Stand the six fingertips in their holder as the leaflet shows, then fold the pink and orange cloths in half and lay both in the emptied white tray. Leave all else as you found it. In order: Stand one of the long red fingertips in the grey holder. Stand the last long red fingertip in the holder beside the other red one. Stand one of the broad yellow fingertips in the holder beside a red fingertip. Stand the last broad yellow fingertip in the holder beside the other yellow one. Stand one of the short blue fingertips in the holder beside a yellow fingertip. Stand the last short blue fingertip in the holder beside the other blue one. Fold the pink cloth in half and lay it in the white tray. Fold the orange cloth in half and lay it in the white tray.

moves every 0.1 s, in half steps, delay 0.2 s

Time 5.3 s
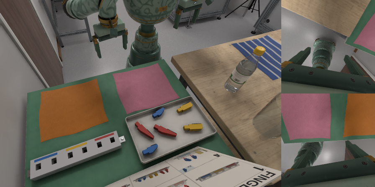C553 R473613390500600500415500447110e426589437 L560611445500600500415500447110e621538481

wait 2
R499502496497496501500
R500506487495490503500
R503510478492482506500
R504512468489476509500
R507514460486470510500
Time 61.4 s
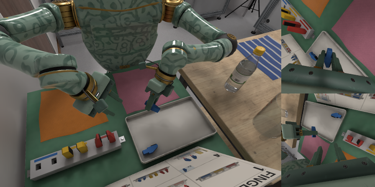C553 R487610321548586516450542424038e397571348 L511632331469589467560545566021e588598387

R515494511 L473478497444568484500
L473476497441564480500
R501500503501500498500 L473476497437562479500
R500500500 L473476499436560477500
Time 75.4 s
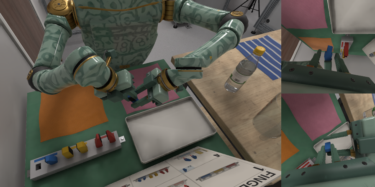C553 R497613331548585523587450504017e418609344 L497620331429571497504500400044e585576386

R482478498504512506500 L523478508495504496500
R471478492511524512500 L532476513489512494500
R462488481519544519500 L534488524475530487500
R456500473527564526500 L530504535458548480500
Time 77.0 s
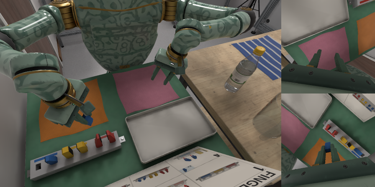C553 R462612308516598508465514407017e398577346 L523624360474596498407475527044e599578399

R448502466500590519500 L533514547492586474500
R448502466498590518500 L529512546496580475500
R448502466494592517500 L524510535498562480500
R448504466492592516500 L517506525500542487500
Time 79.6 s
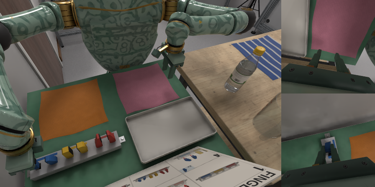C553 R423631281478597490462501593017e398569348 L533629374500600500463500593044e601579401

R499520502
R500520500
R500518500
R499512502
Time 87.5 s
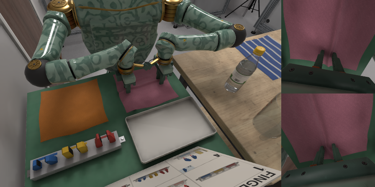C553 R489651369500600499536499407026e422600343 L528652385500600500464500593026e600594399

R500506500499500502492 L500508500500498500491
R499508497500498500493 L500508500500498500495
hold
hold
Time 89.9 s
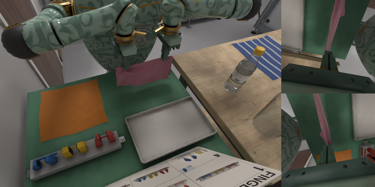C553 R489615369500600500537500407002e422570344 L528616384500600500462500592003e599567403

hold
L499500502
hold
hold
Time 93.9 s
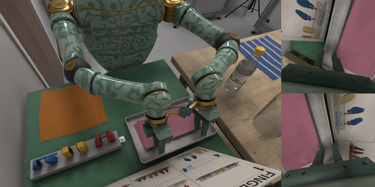C553 R522642297515592463536460416026e449602349 L561643312515592463464540585027e594600393

R484438509501500503500 L483436513500500500500
R457450509503496509500 L460450518502496507500
R428464508505490516518 L430466521504492514518
R397476506508486521500 L399478523508488520500
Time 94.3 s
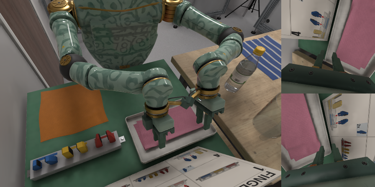C553 R520630298514592463537460416026e448597347 L558631314514592462464540584027e594594392

R379482508512484527500 L384482527510486522500
R371484508514484528500 L376484530510486522500
R371484508514484528500 L376484530511486523500
R370486510516482528500 L374482530511486523500
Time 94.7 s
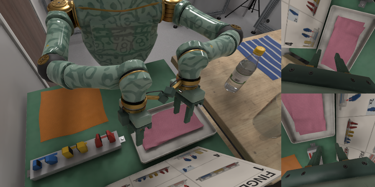C553 R497625299502595469551472419044e434594343 L536626319504595468451530582045e588588387

R373484508516482527500 L376484530511486523500
R390486508516486522500 L379484529513486523500e437492467
R413488507513490519500 L384482527513486523500
R448494504509494511500 L408486522509490518500
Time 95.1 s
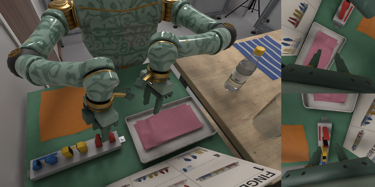C553 R470621300487597478565491425044e415589342 L509623326491597476438514577045e576583379

R476498503504498506500 L437490517507494511500
L467496510504496508500
R499498502 L489498503
hold
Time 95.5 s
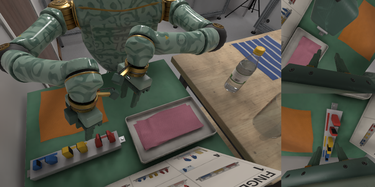C553 R460620301481597482568499427044e408585343 L491620330482597482432501573045e565581374

hold
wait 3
B499501496
B495503485
B490506469
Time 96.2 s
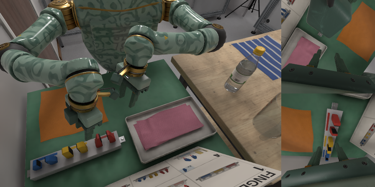C553 R460620301481596482568500427044e408585343 L491620330481596482431500573045e565581373

B486509454
B483512443
B481514436
B480515433
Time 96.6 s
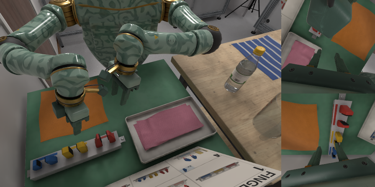C553 R448620307479596484561500421044e400585353 L481620333480596483438500579045e558581370

B480514434
B482512440
B485510450
B489508464
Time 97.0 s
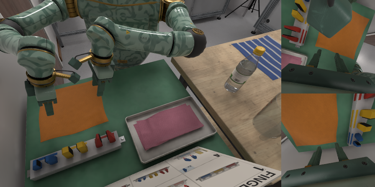C553 R423620325477597488545500411044e385585379 L461620344477596488455501589045e544581364

L502500501 B494504480
hold
hold
hold
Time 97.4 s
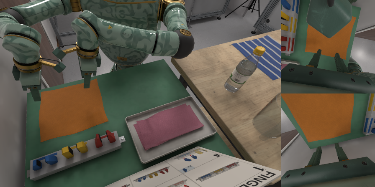C553 R411620337476597490534499406044e379585395 L450620352476596490465501594045e535581363

hold
hold
hold
R500504500 L499504502
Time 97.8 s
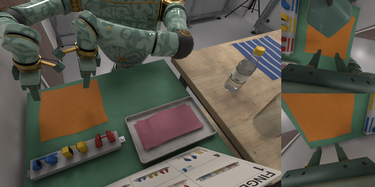C553 R411620337476597491534500406044e379585396 L450620351475596490465501594045e535581363

R502514501 L499514502
R502532501 L499534502
R500550500 L501554503
R500564500 L501568503500502500500
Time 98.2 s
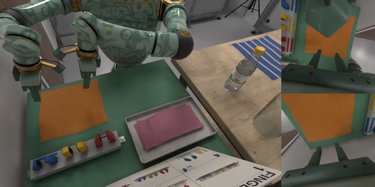C553 R411622336476597491534500406044e379586395 L450622352475596490465501594045e535582362

R500570500 L499572502
R499574502 L499574502500500500500
R499572502500500500500 L500574500
R501564503 L500566500
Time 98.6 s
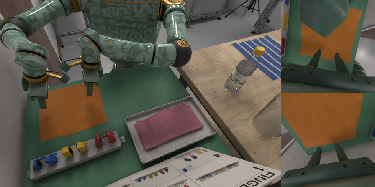C553 R411635336476597491534500406044e378596396 L450636352475596491466500594045e536592362

R502552501e506544506 L502556501500500500500
R501532503 L501536503
R499514502 L499516502
R499512502
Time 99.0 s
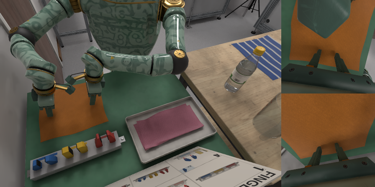C553 R411649336476597491534500406044e379606397 L450651352476597491466500594045e536601363

hold
hold
R499510502
R499508502501500498490 L500508500501498498490
R499508502499498497490 L500508500501498498490
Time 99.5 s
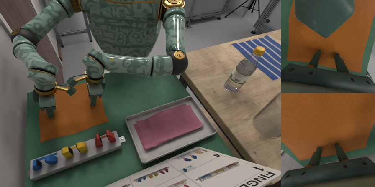C553 R411650336475596490534499406044e379607397 L450652352475596491466500594045e536602363

R500508500500498500490 L500508500498498499490
R500508500500498500490 L500508500500498500490
R498508499500498500490 L501508496500498500490
R499508497500500500490 L501508496501498498490
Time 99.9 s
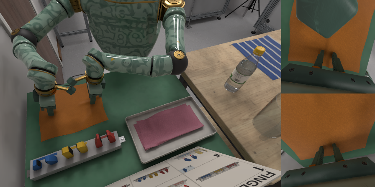C553 R411650336476596490535499406025e379607398 L450652353475596490465501594026e536602363

R499508496500500500490 L501508496499498497491
R499508497500498500492
R501508498500498500495 L501508498500500500500
hold
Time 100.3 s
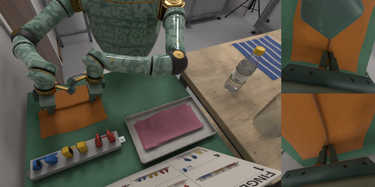C553 R411650336476597490536499407006e379607398 L450652352476597490464501593008e536602363

L501508496501498498500
hold
R500506500 L501504498498500499495
R500494500 L501494498
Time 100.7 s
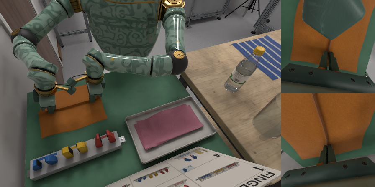C553 R411650336476596489537499407003e379607398 L450652352476597490463500593007e536602363

R499478502 L500478500
R497448501 L499446502
R499422502 L501422503500500500500
R500410500 L501412503
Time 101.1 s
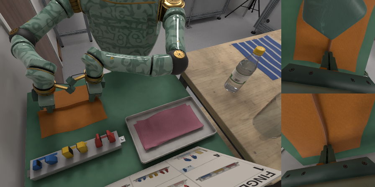C553 R411647336476597490537499407003e379606397 L450649352476597490463501593002e536600363

R500410500 L501410503
R500410500 L499410502e493446502
R499414502 L499414502
R499432502 L501432503
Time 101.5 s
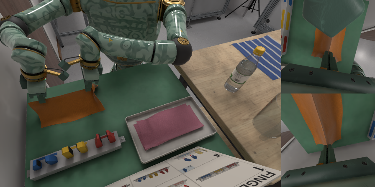C553 R411628336476597489537499407003e378593396 L450629352476596489463501593002e535588362

R502452501e503454503 L501452503
R500474500 L499474502
R500490500 L500490500
R500498500
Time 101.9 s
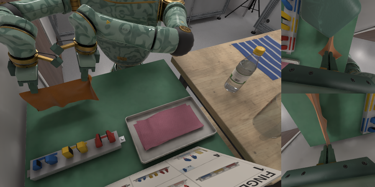C553 R411614336476597489537499407003e379580396 L450616352476597490463501593002e534579363

hold
hold
hold
hold
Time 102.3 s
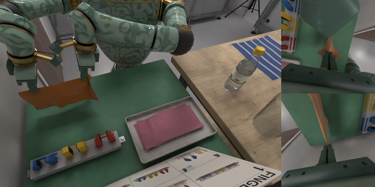C553 R411614336476597490537499407003e379579396 L450616352476597490463501593002e534578363

B500500503
B500500513
B501500528
B502501542
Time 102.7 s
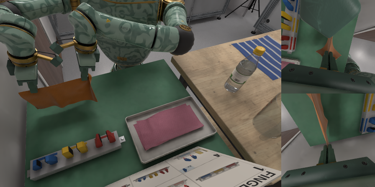C553 R412614335476597489537499407003e380579395 L450616352477597489462501593002e534578363

B502501553
B502500562
B502500569
B503501572
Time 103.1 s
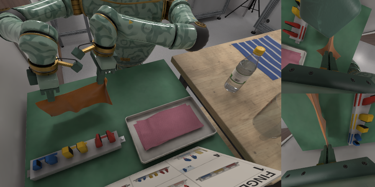C553 R432614326478597486550499413003e390579383 L468616347478597486450501586002e548578369

B503501571
B502501568
L499498504 B502501562
B502500552
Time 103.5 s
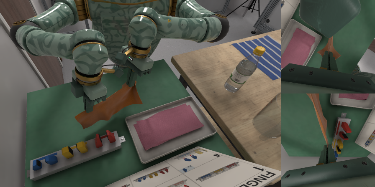C553 R466614317481597482567499426003e412579364 L497616346481597482432501574002e569578384

B502500540
B501501527
B500500512
hold
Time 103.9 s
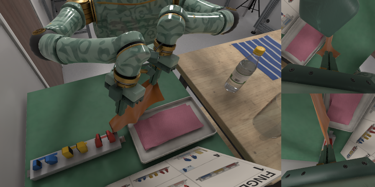C553 R489614315484597479577499436002e431579353 L515616348484597479422501563002e583578398

hold
hold
hold
R499498502
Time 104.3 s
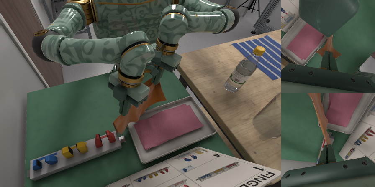C553 R491614316484597479578499437002e434579352 L516616349485597479422501562002e584578400

hold
hold
hold
hold
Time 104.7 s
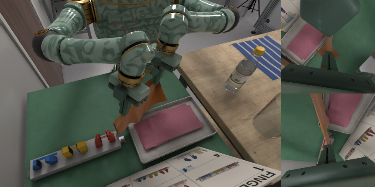C553 R491614316484597479578499437002e434579352 L517616349485597479422501562002e584578400

hold
hold
hold
R502498507500502500500 L505500504500502500500
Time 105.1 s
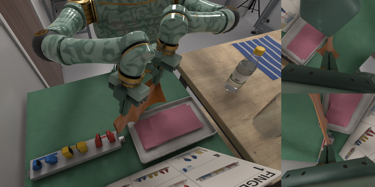C553 R491614316484597479578499437002e434579352 L517616349485597479422501562002e584578400

R508500515498504499500 L513500506498504499500
R518502535496510499500 L534500513497510497500
R530502554495516496500 L557502519497516497500
R547502566495520496500 L583504517495520496500
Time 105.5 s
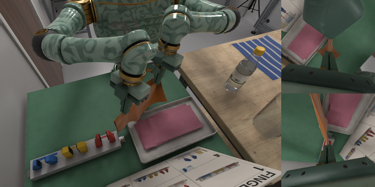C553 R492614318484596479576498435002e434579352 L519616349484596479423502564002e586578401

R556504565495522496500 L596508511495522496500
R558510549495522496500 L594512497495522496500
R551516525495522496500 L582518483494522494500
R538526494496522494500 L559526467494522494500
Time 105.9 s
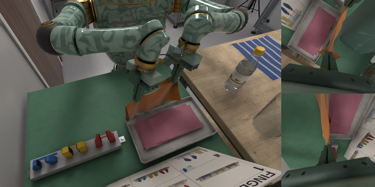C553 R502615331484596477565493425002e439573353 L537617352483596478434506575002e599583408

R528536472494522494500 L539536458494522494500
R520544458493522496500 L525542451492522493500
R518544451493522496500 L521544450491520495500
R518544451494520494500e528546499 L518544451493520496500
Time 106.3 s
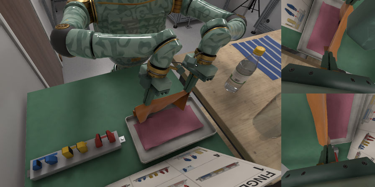C553 R510622329483595476551488415002e448575353 L549624344483596477449512585002e603590412

R518546451494518494500 L518544451493518496500
R517546449495512496500 L518544451495510496500
R516546451496506499500 L518544451496504499500
R518546453 L518544451
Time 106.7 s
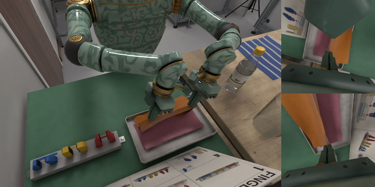C553 R515632318482595475537483409002e455584354 L553634334482595475462517591002e599599409

R518544453 L518542453
R514536458 L513534460
R511526466498498499514 L511524468496500499514
R507512473494498498500 L509510473494500498500
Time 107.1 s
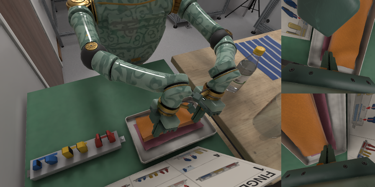C553 R519642308482595475536483408003e464591356 L558644323482595475463517591002e593604405

R506500475491500497515 L508498475492498497512
R508492475489500496500 L508492475489498494500
R511490474487498496500 L508490475487500494500
R511490474485498495500 L508490475485500495500
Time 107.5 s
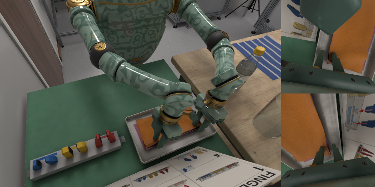C553 R521644302483594471535478409026e471593359 L560646317484594471464521591026e588604403

R508488475487500494500 L508488475487500496500
R506480481491500495500 L506480483491500497500
R503468491494500498500 L503466491492500497500
R500450500496500499500 L500448500
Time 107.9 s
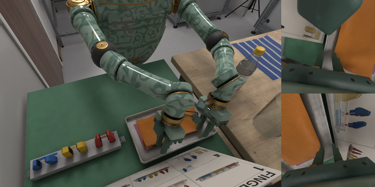C553 R523642296487592463535469412026e472593360 L562644312487592463465531588026e588604402

R497434509 L496434511
R489432526 L489432526
R484438543500500500524 L482438542500500500524
R474442565e434464478 L473444567
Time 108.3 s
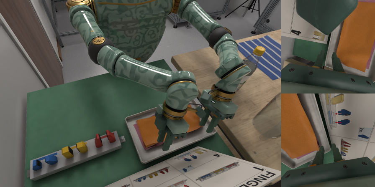C553 R523630297488591460535466412026e471588359 L562632313488591460465534587026e589600402

R465444585e422456480 L465446585
R461450592e430452487 L463450593503500499500
R464458583 L466456584
R475472555 L477472558
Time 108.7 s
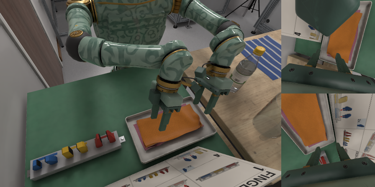C553 R517618312489591459535465413050e456580354 L556620328488591459465534587050e597595407

R488486530 L487486532
R496494513 L496496513
hold
hold
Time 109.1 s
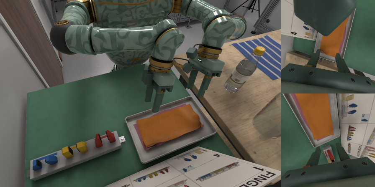C553 R513613322489591460535466413050e448573354 L551615338488591460465534587050e602591411

hold
hold
L501506496501500498460
L503516491503500499460
L505540478509498497460
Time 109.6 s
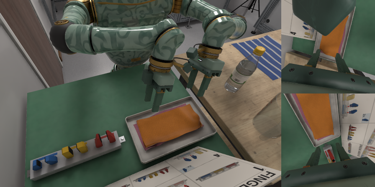C553 R513613322488591461535467412050e448572354 L551615338488591461465533588050e603590411

L511562468516496495486
L514576458517496493500
L516584453515496494500
L515580454510496495500
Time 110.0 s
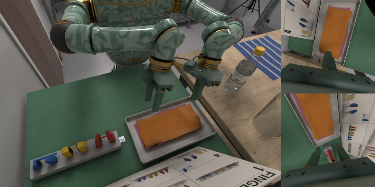C553 R513613322488591461535467412050e448572354 L553623334491594467464528589000e598593408

L513570460505498497500
L516548476
L520524492
L526508504
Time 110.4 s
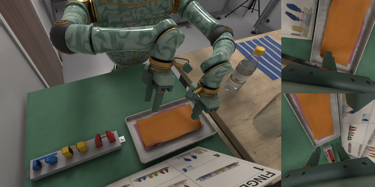C553 R513613322488591461535467412050e448572354 L556640324495597476463521591000e589599402

L530502510
L532504513
L529510514
L525514513
